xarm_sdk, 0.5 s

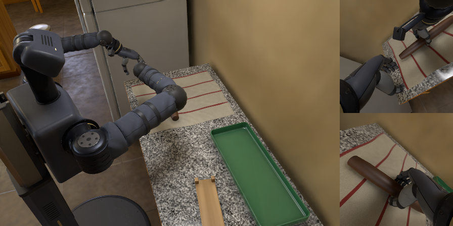R 563 75 826, 0 0 -100, 92 -39 0, 51, tips 15 13 124, 21 79 126, 4 80 126, -13 80 122, -28 82 110. L 518 278 908, 0 0 -100, -90 44 0, 50, tips 15 -14 124, 21 -79 125, 4 -79 125, -12 -80 122, -28 -82 109. Base. Camera -79 -853 1723, 43 62 -66, 78 -63 -8
right.set_servo_cartesian([563.5, 75.1, 826.4, 179.9, 0.0, 67.1])
right.set_gripper_position(452)
right.move_thumb(15.1, 13.5, 124.0)
right.move_index(20.9, 79.3, 125.6)
right.move_middle(3.7, 79.7, 125.6)
right.move_ring(-12.6, 79.9, 121.7)
right.move_little(-27.7, 82.3, 109.7)
left.set_servo_cartesian([518.1, 278.3, 908.3, -179.9, 0.0, -116.1])
left.set_gripper_position(442)
left.move_thumb(15.1, -14.4, 124.2)
left.move_index(21.0, -79.5, 125.1)
left.move_middle(4.1, -79.2, 125.2)
left.move_ring(-12.4, -80.0, 121.6)
left.move_little(-27.6, -81.7, 109.3)
base.move(0.0, 0.0, 0.0)

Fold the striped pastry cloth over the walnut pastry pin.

right.set_servo_cartesian([547.8, 67.6, 862.6, 179.9, 0.0, 67.0])
right.set_gripper_position(451)
right.move_thumb(15.3, 13.0, 124.0)
right.move_index(20.9, 79.0, 125.6)
right.move_middle(3.7, 80.1, 125.6)
right.move_ring(-12.6, 80.3, 121.7)
right.move_little(-27.6, 82.3, 109.7)
left.set_servo_cartesian([518.2, 278.3, 908.1, -179.9, 0.0, -116.1])
left.set_gripper_position(441)
left.move_thumb(15.2, -14.4, 123.9)
left.move_index(20.9, -79.5, 125.1)
left.move_middle(4.1, -79.0, 125.2)
left.move_ring(-12.4, -79.8, 121.6)
left.move_little(-27.3, -82.3, 109.2)
base.move(0.2, 0.0, 0.0)
